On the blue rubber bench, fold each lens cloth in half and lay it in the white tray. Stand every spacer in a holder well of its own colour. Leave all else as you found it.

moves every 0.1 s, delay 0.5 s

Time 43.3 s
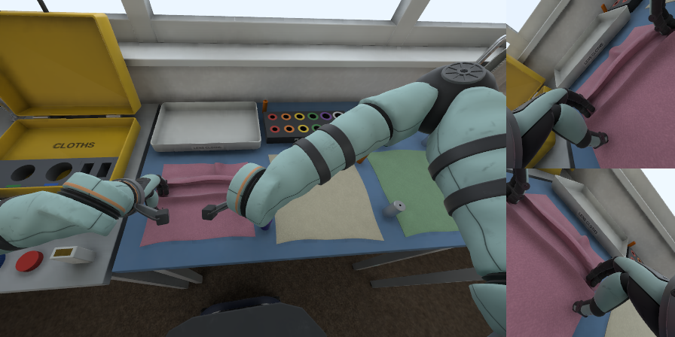C556 R498608300500600494491506599040t513513605i518566605m504563605e567539304 L449608295501600494509494401040t512487605i518433606m504435605e381570250 E492538

R500501504502500500500 L500500505502500501500
R500501504503500501500 L500501504502500500500
R500501502 L500501503
R500502500501500500500 L501502500501500500500
R500502499 L501502499
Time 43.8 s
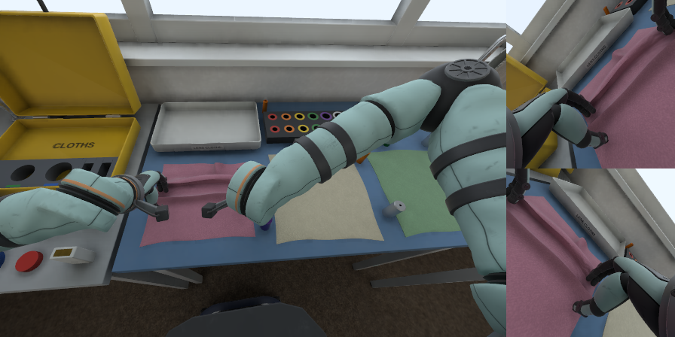C556 R498607302501600497491503600041t513513605i517565605m504566606e567538304 L449607298500600497509497400039t512487605i518436605m504434605e381571250 E492538

R501502499 L501502499m500499500
hold
L500501500
Ri501500500
hold
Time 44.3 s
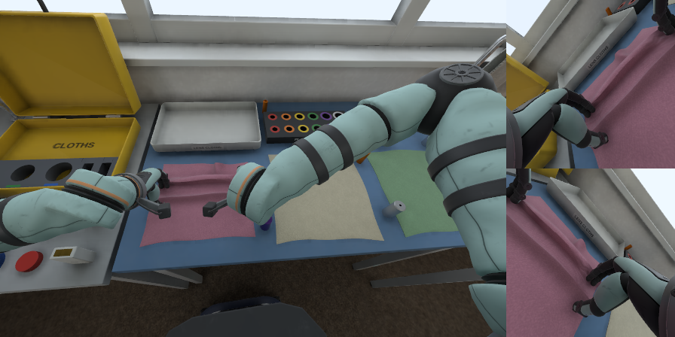C556 R498608304500600500491500600040t513513605i517565605m504566605e566540304 L449608300500600500509500400039t512487605i518434605m504435605e381572249 E492538

Rt500503500i500498500m499498500 Lt500497500i500502500m500501501
Rt500506500i500495500m500495500 L500501499t500494500i500505500m500504501
hold
R501501498i500495500 L501501498i500505500m500505500
R501501497t500507500i500494500m499500500 Lt500495500i500505500m500506500
L501501497t500495500i500505500m500501500
R501502497t500507500i500494500 Lt500495500i500506500
Rt500508499i500494500m500499500 L500501497t500494500i500506500
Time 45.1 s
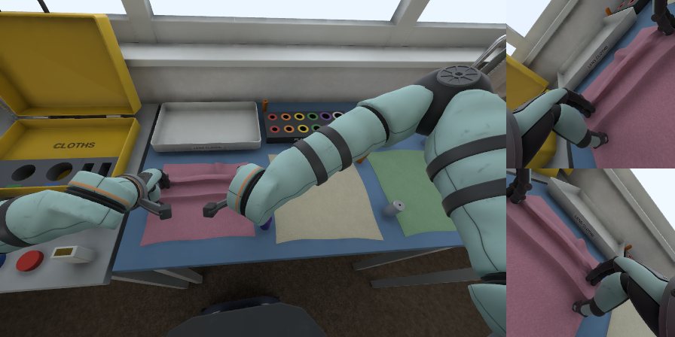C556 R498609304500600500491500600039t513513605i518563605m504565605e566540304 L449609300500600500509500400036t513485605i518437605m504436605e381572250 E492538

R501502498t500508499i500494500m500499500 L500501497t500494500i500506500m500501500
R501502498t500503499i500493500 Li500506500
L501501498t500493499i500506499m500501499
Rt501513497i499489497m500495499 Lt500492499i500506500
R501502497t502526490i499480491m501490497 Lt500496499i500505500
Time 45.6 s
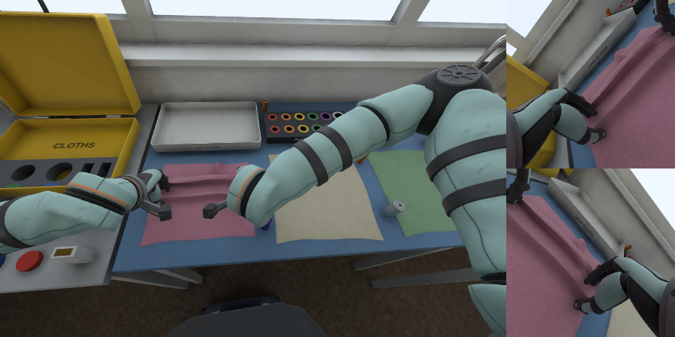C556 R498609304500600500491500600032t513517605i518556606m503567605e566540304 L449609300500600500509500400027t513479605i518445606m504434606e381572249 E492538

Rt504536483i498473486m501487496 L500501499t500498499i500505500
Rm500489497 Li500506499
Ri498481490 Li500507498
Rt504526486i498480490m500496500 Lt501493498m500501500
Rt504527485i498479489m500497499 Lt502479493i498514494m500506499
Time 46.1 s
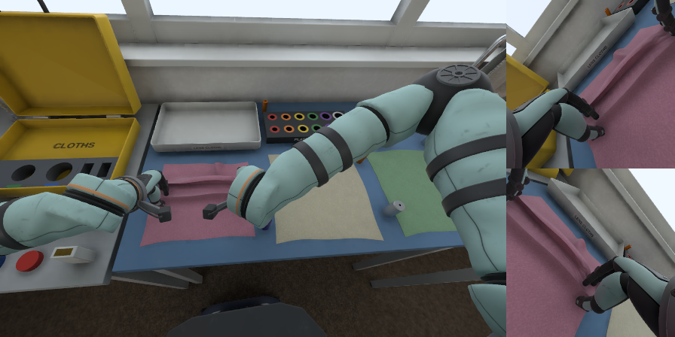C556 R498608304500600501491499600019t513526604i518552606m503564605e566540304 L449609299500600500509500400019t512475605i518453606m504434605e381572250 E492538

Rt505527485i498477488m500497499 Lt504467484i497521488m500510497
Rt506527485i498476488m500496499 Lt504466482i498523486m500511497
Rt506522487 Li500524487m500508498
R500499499t506515491i499487493m500495499
Rt502485507i501509505m500505503 Lt507474485i497526486m500503500
